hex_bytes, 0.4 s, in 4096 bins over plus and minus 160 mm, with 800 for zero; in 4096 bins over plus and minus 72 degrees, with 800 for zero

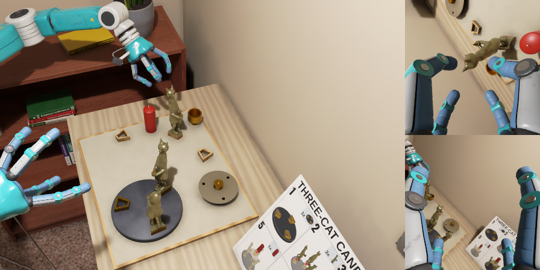R -236 541 432, 61 7 79, 76 25 -60, 126, tips 0 -73 123, 72 0 123, 0 72 123, -72 0 123. L -115 797 961, 58 71 -40, -81 47 -35, 55, tips 0 34 123, 34 0 123, 0 -34 123, -34 0 123. Base. Camera 1024, 2 74 67, 100 -2 0

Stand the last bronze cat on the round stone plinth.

8008008008008008000008008008008008008008008008008008008008147E29EC8008008008FA800800800800800800800800800800800800800800800
